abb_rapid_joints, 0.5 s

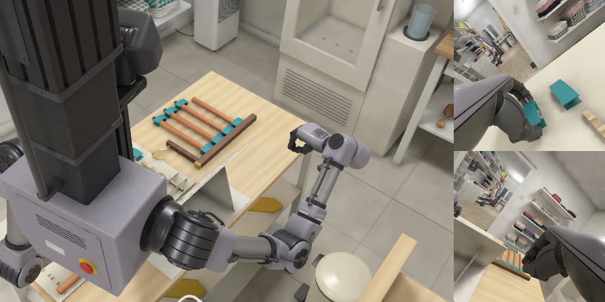R joints 39 27 88 87 -90 -49, 602 -249 1143, 17 47 -87, 30 81 50, 0, tips 14 40 124, 21 50 125, 5 50 124, -12 41 60, -27 39 55. L joints -24 2 110 -38 -80 86, 270 391 825, 1 5 -100, -18 -98 -6, 49, tips 15 -14 125, 23 -78 126, 5 -78 126, -11 -40 66, -27 -38 59. Torso joints 533. Base. Camera -451 -516 2231, 62 29 -73, 47 -88 5
T_ROB_R: MoveAbsJ [39.1,27.1,88.0,86.7,-89.9,-48.9], vmax, fine, tool0;
T_ROB_R: g_MoveTo 0.0;
T_ROB_R: Set_thumb [14.2,40.1,124.0];
T_ROB_R: Set_index [20.7,50.2,125.4];
T_ROB_R: Set_middle [5.0,49.6,124.4];
T_ROB_R: Set_ring [-11.6,41.5,60.0];
T_ROB_R: Set_little [-27.3,38.6,55.1];
T_ROB_L: MoveAbsJ [-24.3,2.0,109.5,-38.4,-80.3,85.7], vmax, fine, tool0;
T_ROB_L: g_MoveTo 48.8;
T_ROB_L: Set_thumb [14.6,-14.1,124.6];
T_ROB_L: Set_index [23.3,-77.9,125.5];
T_ROB_L: Set_middle [5.0,-77.9,125.6];
T_ROB_L: Set_ring [-11.3,-40.1,65.8];
T_ROB_L: Set_little [-27.0,-37.6,59.3];
Set_torso [533.5];
Set_base [0.0,0.0,0.0];

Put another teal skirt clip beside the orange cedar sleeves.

T_ROB_R: MoveAbsJ [39.1,27.0,88.1,86.6,-89.8,-48.8], vmax, fine, tool0;
T_ROB_R: g_MoveTo 0.1;
T_ROB_R: Set_thumb [15.8,43.8,122.9];
T_ROB_R: Set_index [20.7,48.7,124.4];
T_ROB_R: Set_middle [5.0,49.0,124.6];
T_ROB_R: Set_ring [-11.6,41.2,59.5];
T_ROB_R: Set_little [-27.4,38.6,55.1];
T_ROB_L: MoveAbsJ [-23.9,5.9,117.3,-34.2,-85.8,79.8], vmax, fine, tool0;
T_ROB_L: g_MoveTo 31.7;
T_ROB_L: Set_thumb [15.0,-23.3,123.5];
T_ROB_L: Set_index [23.3,-74.0,125.5];
T_ROB_L: Set_middle [5.0,-74.0,124.5];
T_ROB_L: Set_ring [-11.4,-40.2,60.5];
T_ROB_L: Set_little [-27.1,-37.6,55.1];
Set_base [0.2,0.0,0.0];
